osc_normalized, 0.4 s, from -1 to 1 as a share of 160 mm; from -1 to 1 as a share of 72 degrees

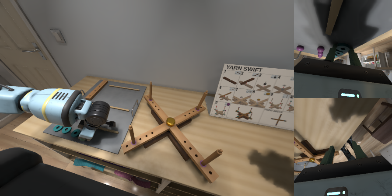R 392 -394 230, -16 18 -97, -73 -68 0, 56. L 353 373 26, -14 58 -80, -97 -24 0, 38. Base. Head 14 43. Camera 196 19 489, 71 17 -68, 24 -97 0

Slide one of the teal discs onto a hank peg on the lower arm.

[0.000, 0.000, 0.000, 0.000, 0.000, 0.000, -0.02, 0.054, -0.155, 0.186, -0.003, -0.001, 0.076, 1.00, 0.000, 0.000, 0.000, 0.000, 0.000]
